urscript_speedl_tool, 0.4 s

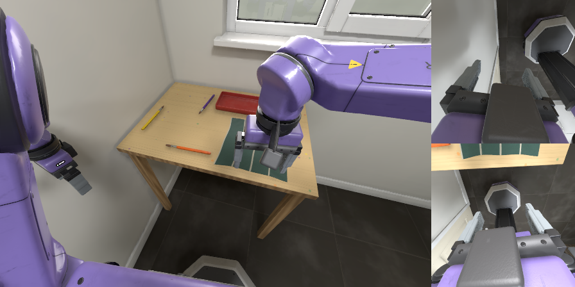R 103 312 214, 0 100 0, 99 0 -13, 94. L -412 421 225, -5 99 -11, 89 -1 -46, 94. Base. Camera 535, 0 75 66, 100 0 0

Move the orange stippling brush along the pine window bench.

speedl(in_tool([0.000, 0.000, 0.000, 0.00, 0.00, 0.00]), a=5) # right
rq_move(0) # right
speedl(in_tool([0.350, 0.059, 0.011, 0.05, -0.11, 1.47]), a=5) # left
rq_move(0) # left
set_base([0.000, 0.000, 0.000])
